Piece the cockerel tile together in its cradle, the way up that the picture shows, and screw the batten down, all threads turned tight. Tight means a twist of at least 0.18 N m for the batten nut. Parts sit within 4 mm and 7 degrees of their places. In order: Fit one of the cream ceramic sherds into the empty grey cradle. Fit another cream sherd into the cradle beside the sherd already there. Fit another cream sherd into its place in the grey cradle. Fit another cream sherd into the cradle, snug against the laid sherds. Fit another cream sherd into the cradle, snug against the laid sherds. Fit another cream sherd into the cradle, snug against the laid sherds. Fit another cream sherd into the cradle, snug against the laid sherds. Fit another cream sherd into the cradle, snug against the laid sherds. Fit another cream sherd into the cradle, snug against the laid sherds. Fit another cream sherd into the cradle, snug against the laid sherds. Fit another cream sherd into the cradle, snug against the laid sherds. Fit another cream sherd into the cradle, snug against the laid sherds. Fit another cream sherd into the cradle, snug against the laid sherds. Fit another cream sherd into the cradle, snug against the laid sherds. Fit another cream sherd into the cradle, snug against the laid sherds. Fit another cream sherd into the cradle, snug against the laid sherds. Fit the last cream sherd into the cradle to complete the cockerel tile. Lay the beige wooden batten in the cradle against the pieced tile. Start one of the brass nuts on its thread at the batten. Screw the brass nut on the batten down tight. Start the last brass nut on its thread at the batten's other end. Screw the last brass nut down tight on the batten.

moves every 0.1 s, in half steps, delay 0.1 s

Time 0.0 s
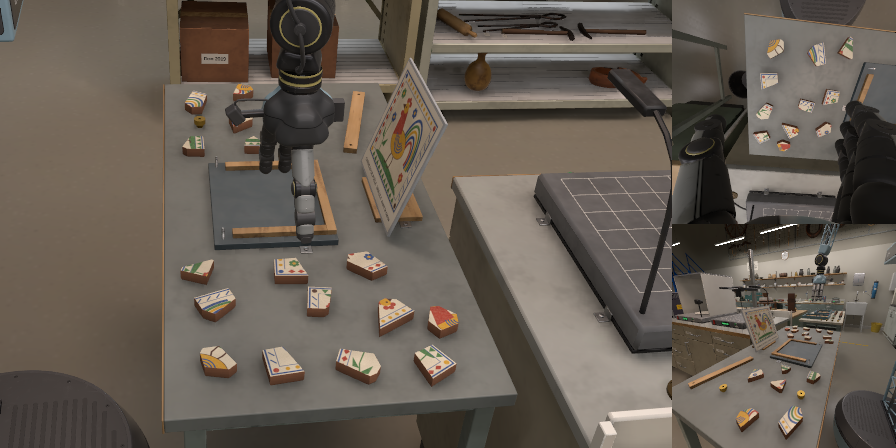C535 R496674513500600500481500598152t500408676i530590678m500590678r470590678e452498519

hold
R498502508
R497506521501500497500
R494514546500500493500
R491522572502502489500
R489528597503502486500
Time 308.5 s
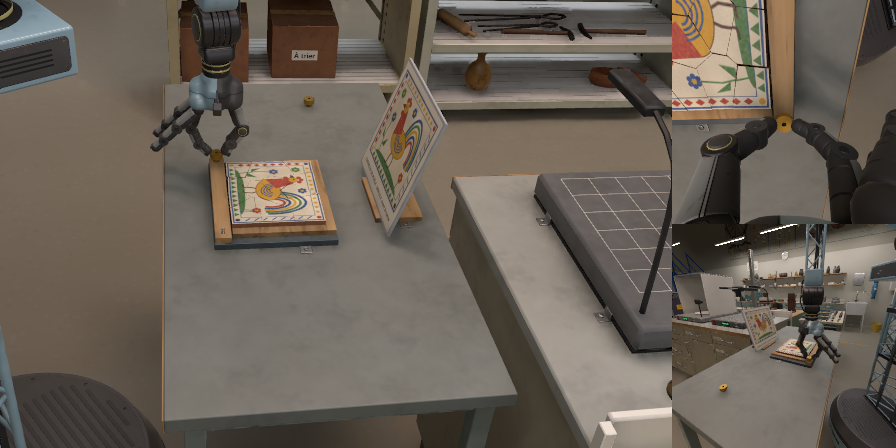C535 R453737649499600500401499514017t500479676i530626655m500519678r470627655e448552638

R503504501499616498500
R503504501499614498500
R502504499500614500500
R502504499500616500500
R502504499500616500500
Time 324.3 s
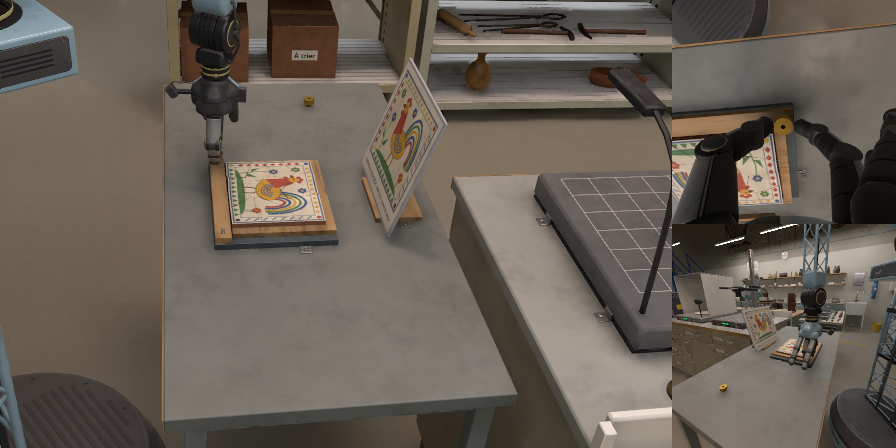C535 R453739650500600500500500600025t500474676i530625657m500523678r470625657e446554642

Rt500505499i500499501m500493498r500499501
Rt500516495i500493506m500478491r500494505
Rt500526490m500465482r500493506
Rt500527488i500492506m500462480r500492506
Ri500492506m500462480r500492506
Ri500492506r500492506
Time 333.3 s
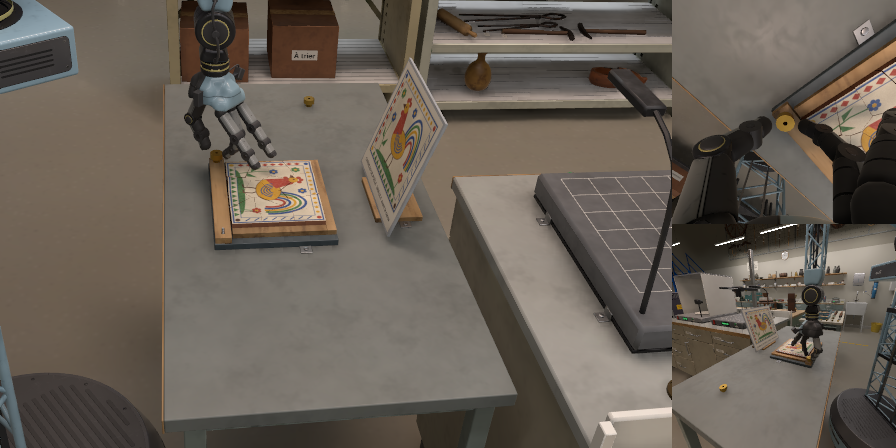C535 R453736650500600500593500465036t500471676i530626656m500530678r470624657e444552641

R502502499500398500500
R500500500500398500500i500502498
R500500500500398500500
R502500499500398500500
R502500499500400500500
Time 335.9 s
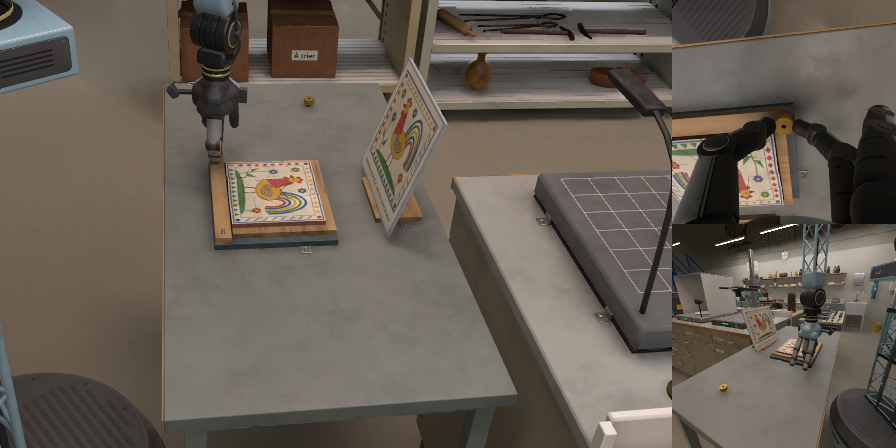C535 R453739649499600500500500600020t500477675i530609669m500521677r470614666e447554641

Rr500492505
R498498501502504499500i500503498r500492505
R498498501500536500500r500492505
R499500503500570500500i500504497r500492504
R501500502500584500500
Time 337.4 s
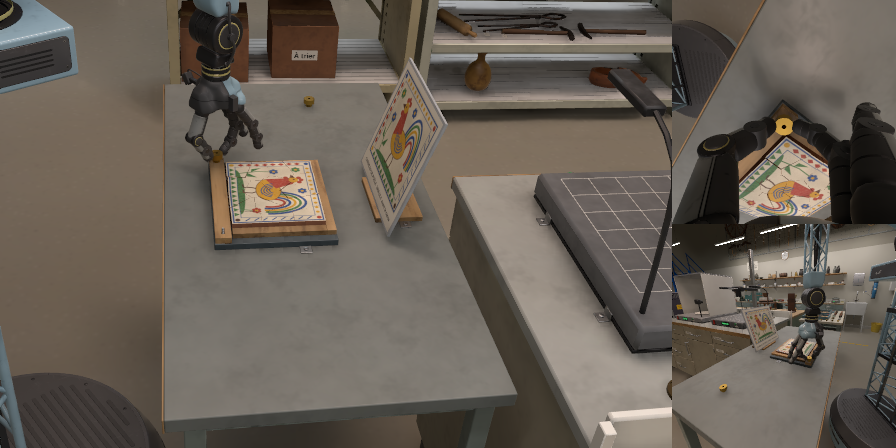C535 R453739649499600500578501562020t500477675i530602674m500521677r470595676e446554641

hold
R500500500500530500500
R500500500500554500500
R500500500500538500500
R500500500499514498500
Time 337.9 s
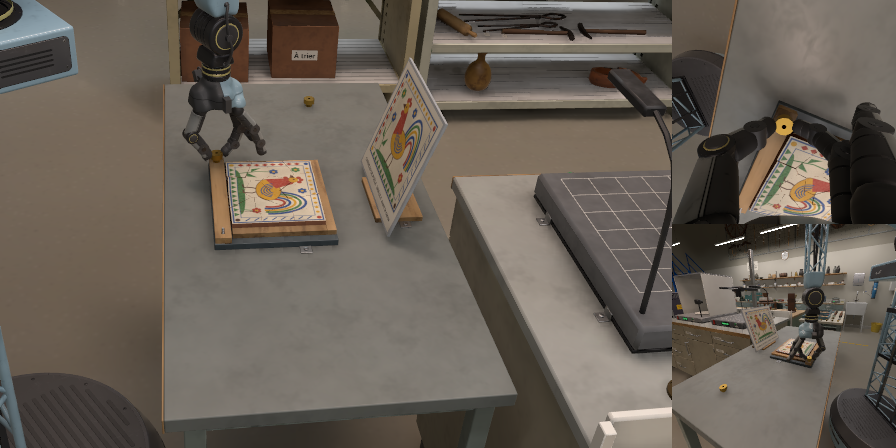C535 R453739649499600500592501540020t500477675i530602674m500521677r470595676e447554641

hold
hold
R502500499502496499500t500520492i500505497m500470486
R502500499502488499500t500507498i500502499m500489497
R500500500500454500500t500499500i500501500m500500501
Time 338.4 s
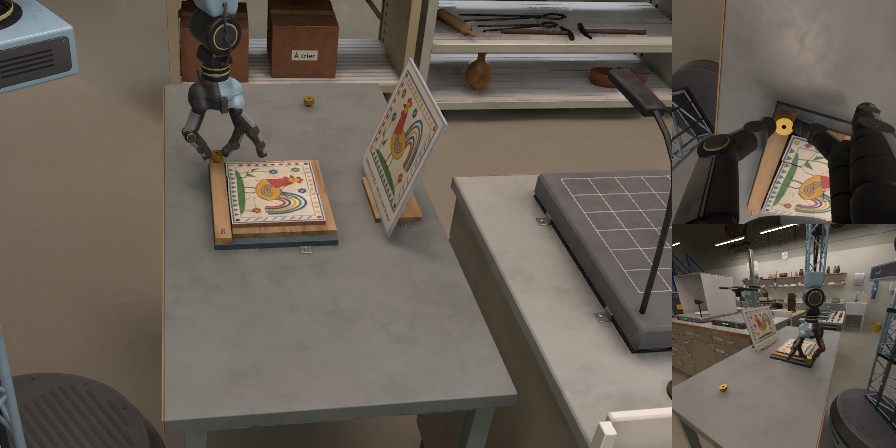C535 R453739649500600500592500540020t500477675i530603674m500521677r470595676e446554642

R500500500500418500500i500499501m500501500
R500500500500400500500
R502500499500398500500t500500499m500500499
R502500499500398500500t500498500i500504497m500502500r500505497
R500500500500406500500t500496500m500504500
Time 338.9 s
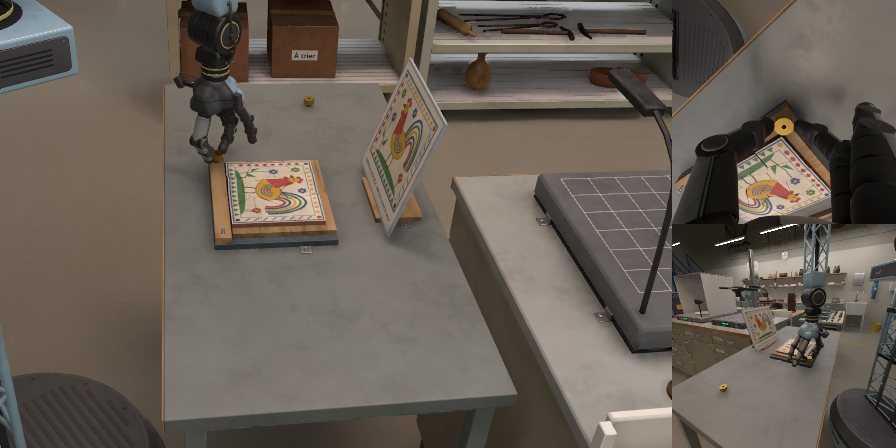C535 R453739649500600500535500594025t500474675i530600675m500523678r470595676e446554642

R500500500500442500500t500496500
Rm500502500
Ri500512493m500501500r500510495
Ri500518488m500501500r500513492
R500500500500500500500t500501500i500523483m500499500r500523485
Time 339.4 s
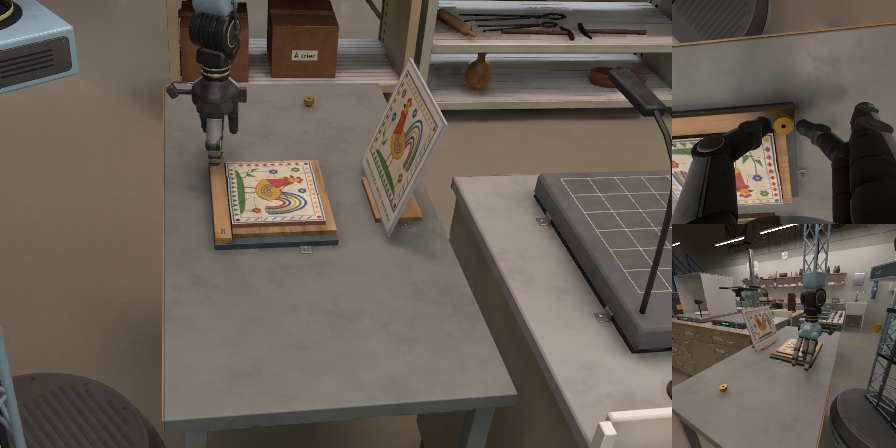C535 R453739649500600500500500600033t500470675i530605672m500527678r470605671e446554642

Rt500504500m500496500
hold
Rt500504500m500496500
Rt500504500m500496500
Rt500499500m500496500
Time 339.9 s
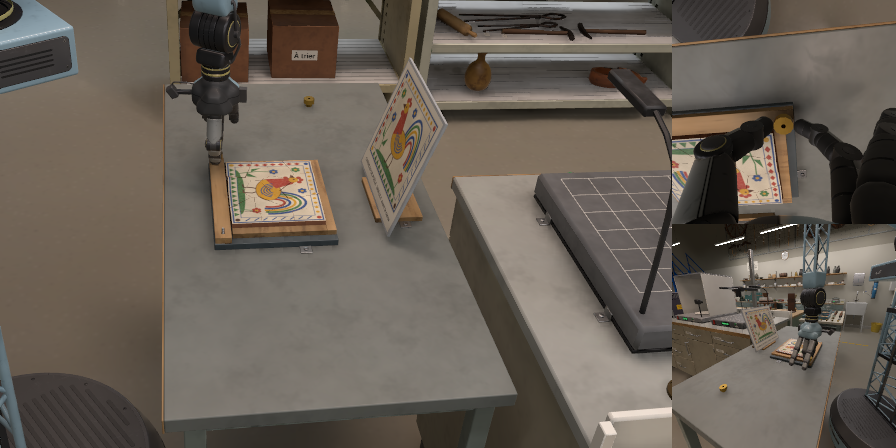C535 R453739649500600500499500600025t500474676i530624658m500522678r470623659e446554642

Rt500503499i500501499m500494498
Rt500514495i500498502m500479491r500498501
Rt500524490i500494505m500466483r500495504
Rt500526489i500491507m500462480r500492506
Ri500491507r500494505
Ri500494504r500496503
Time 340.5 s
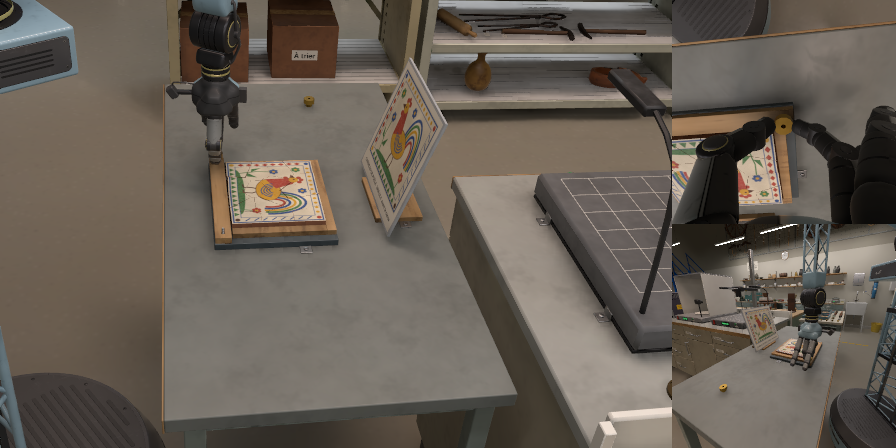C535 R453739649500600500499500600020t500477675i530612668m500520677r470611668e446554642

Ri500497502r500498501
Rr500498501
Rr500498501
R500498500500506500500r500495503
R500498500500538500500
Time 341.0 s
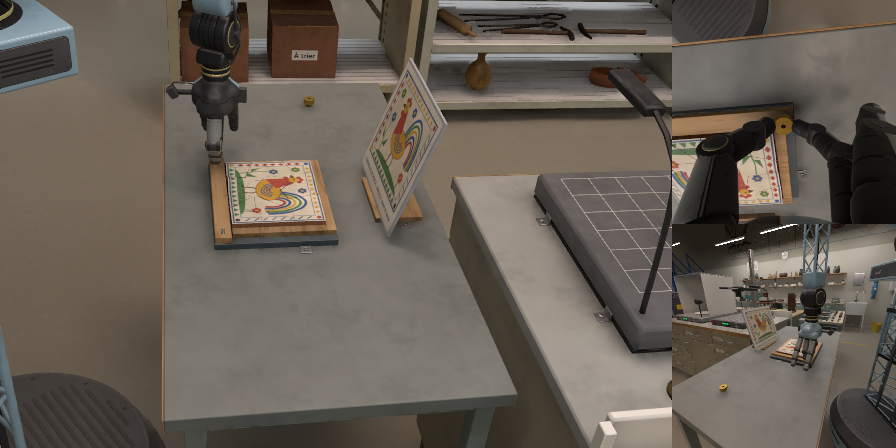C535 R453739649500600500501500600020t500477675i530606672m500520677r470607670e446554642

R500498500500570500500i500502498r500495503
R500498500500584500500
R500498500500582500500
R500498500500550500500r500498501
R500498500500516500500
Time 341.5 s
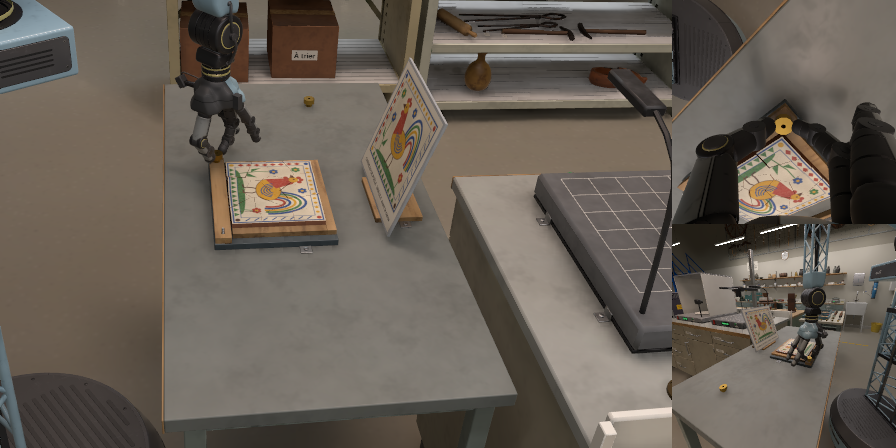C535 R453739649500600500561500580020t500477675i530602674m500520677r470602673e446554642

hold
Rr500498501
hold
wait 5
R498496501500530500500
R498496501500554500500
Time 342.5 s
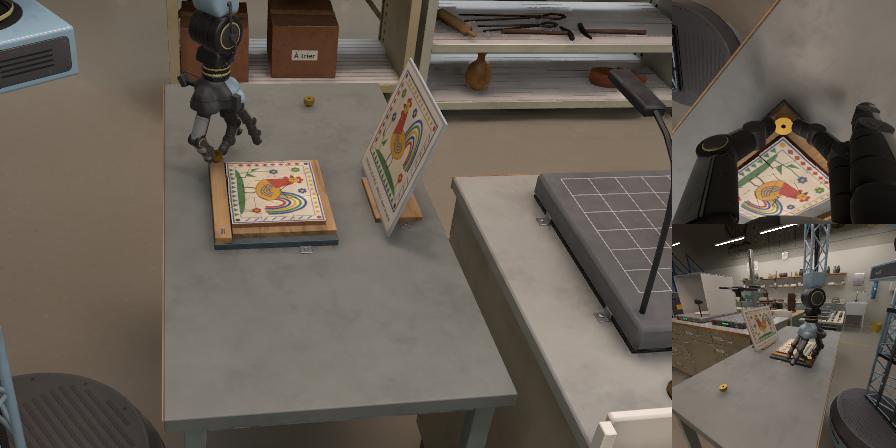C535 R453739649500600500568501573020t500477675i530602674m500520677r470600674e446554642

R500498500500540500500
hold
R498498501
hold
hold
R498498501500528500500
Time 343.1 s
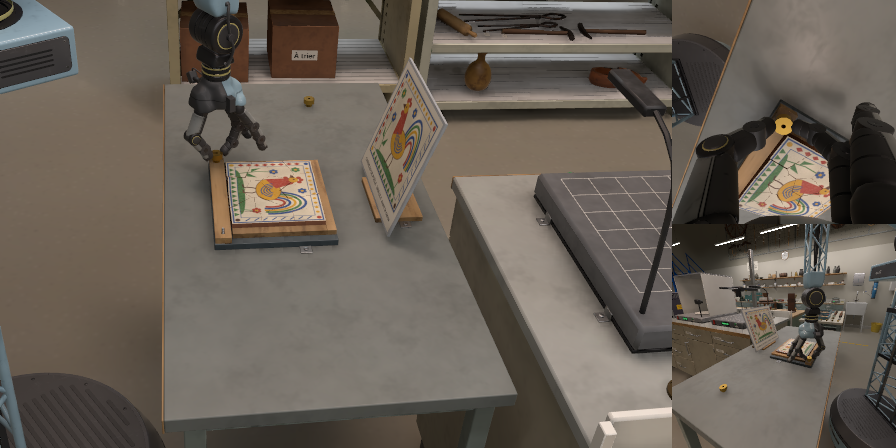C535 R453739649500600500580501560020t500477675i530602674m500520677r470600674e446554642

R498498501500552500500
R498498501502540499500
hold
hold
R498490501500498500500t500519493i500505497m500471487r500499500
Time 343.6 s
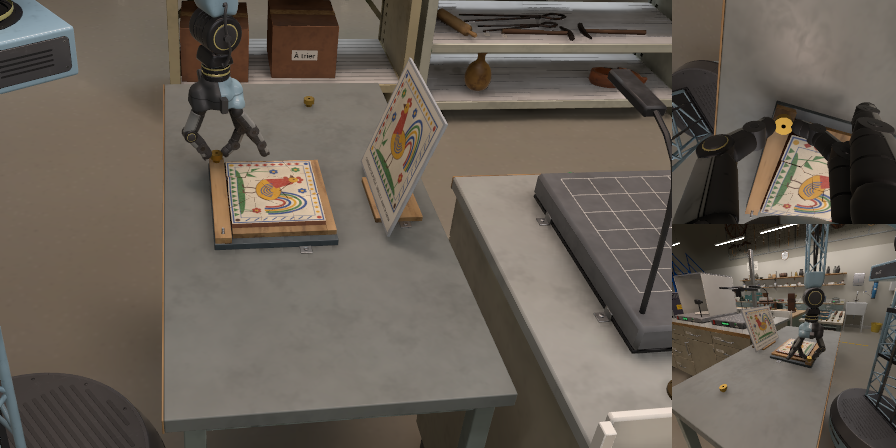C535 R453739649500600500593500538020t500477675i530602674m500520677r470600674e446554642

R498482501500490500500t500507498i500502499m500489497
R498484501500456500500t500499500i500501500m500501500r500501500
R495496496498420501500t500491502
R498496497500402500500m500507501
R501498497500400500500t500491501i500510493m500508501r500510493
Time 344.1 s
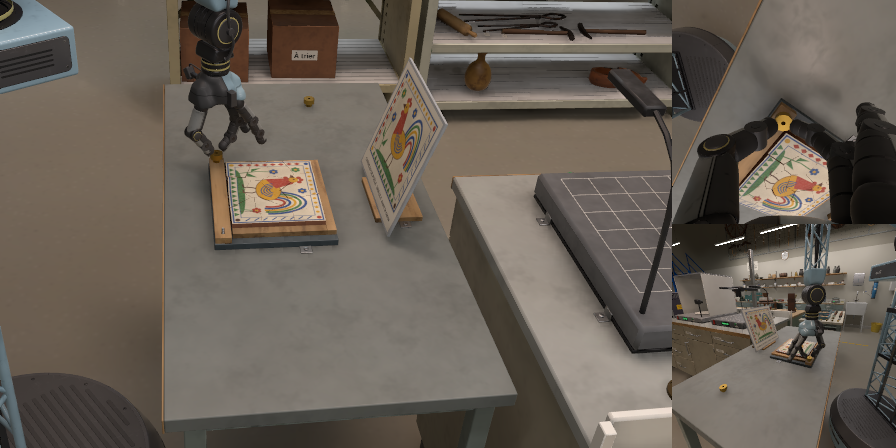C535 R453736650500600500562500579019t500477674i530602674m500520677r470601674e445551641

R500500500500400500500t500493501i500513491m500508501r500516489
R500500500500400500500t500495501i500513491r500517488
R500500500500402500500t500497501i500513490r500514490
R500500500500402500500i500510492r500509493
R500500500500402500500i500507494r500505495
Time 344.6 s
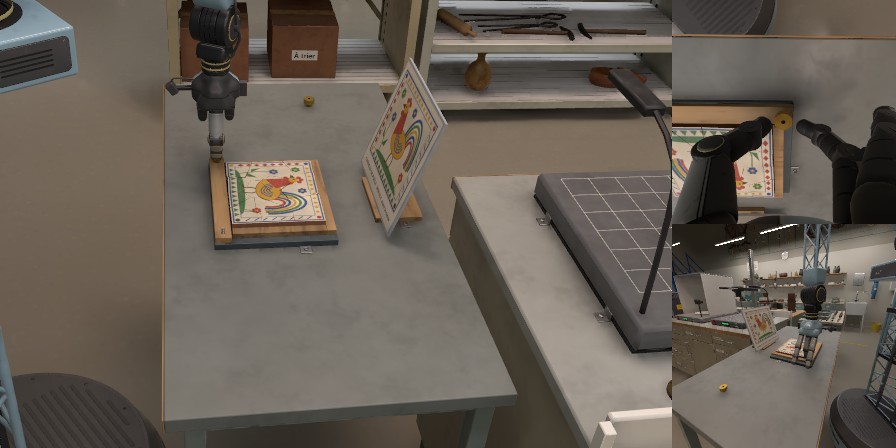C535 R453736650500600500471500596033t500471675i530621660m500527678r470622659e446551640

R500500500500402500500r500502498
R500504500500402500500i500501499r500502498
R500506500500408500500i500502498
R500506500500444500500
R500502500500482500500
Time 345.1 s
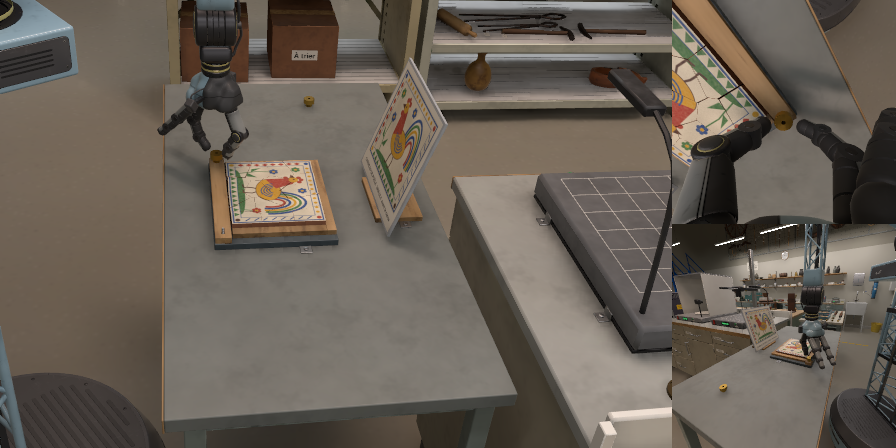C535 R453737650500600500410500544033t500470675i530623659m500527678r470624657e446553640

Ri500503497
R500498500
Rt500507500i500505495m500493500r500502498
hold
hold
Ri500505495
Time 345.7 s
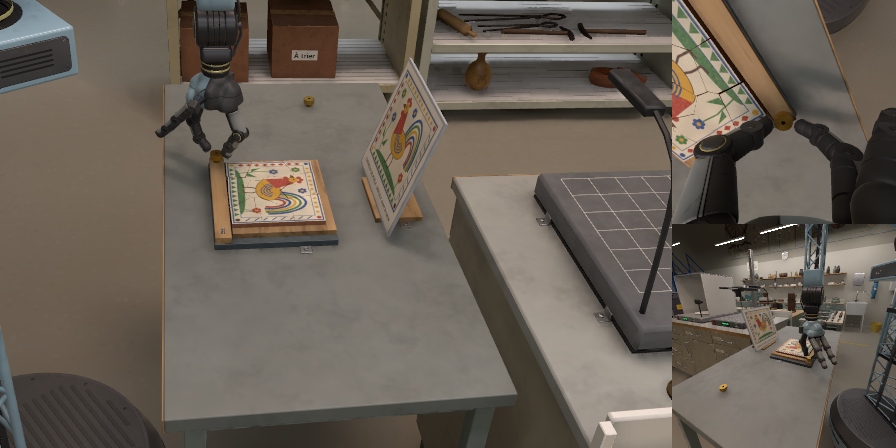C535 R453737650500600500410500544023t500476675i530623658m500522678r470626655e446552640

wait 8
R500502500
hold
Rt500500501
Rm500500501
Rt500500501
R500500500500508500500
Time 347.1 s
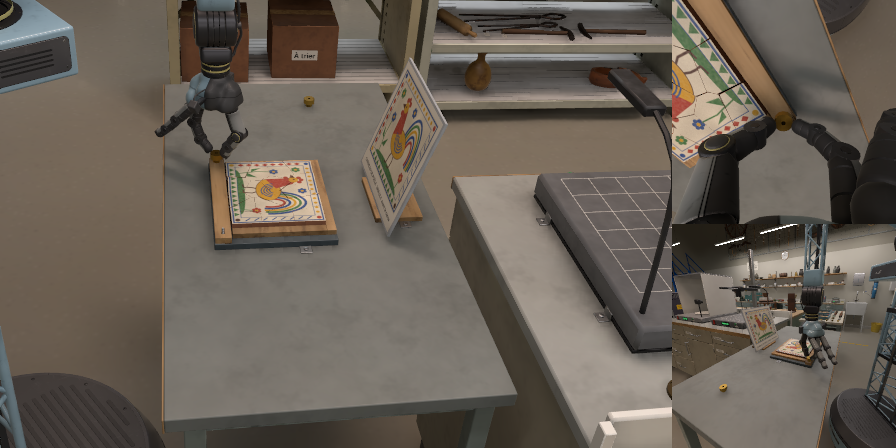C535 R453737650500600500410500544021t500477676i530624657m500521678r470626655e446553640

R500500500500548500500t500501501m500499500
R499500498500592500500t500501500
R499500498500612500500t500502499
R500500500500614500500t500502498m500499499
R500502500500614500500t500502498
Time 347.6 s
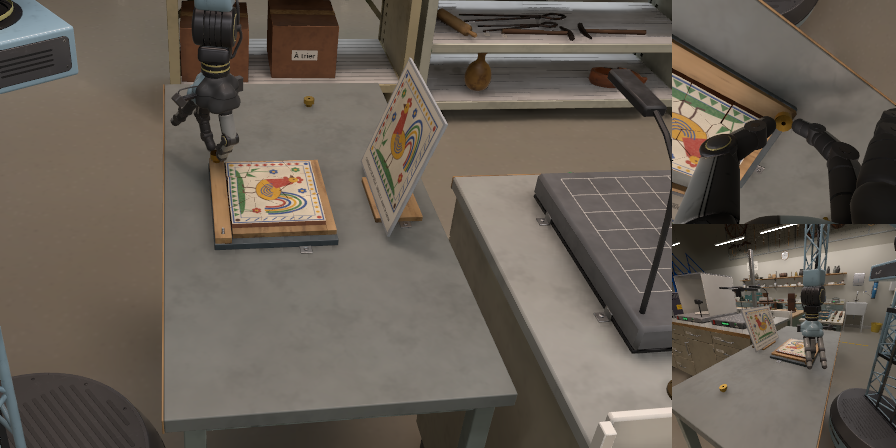C535 R453737649500600500459500591020t500477676i530625657m500521678r470626655e446552641

R500502500500614500500t500501498m500499499
R500500500500612500500
R500500500500612500500t500499500
R500500500500612500500t500498501
R500500500500614500500t500497503m500500501
